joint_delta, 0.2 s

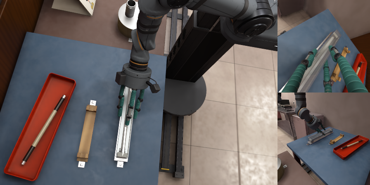R joints 42 36 61 120 91 51 -105, 444 -403 908, 69 -2 -73, 73 0 69, 52. Torso joints 870. Camera 661 -477 1754, -35 12 -93, -9 98 16

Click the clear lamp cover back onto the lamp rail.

R498501505497503500497490
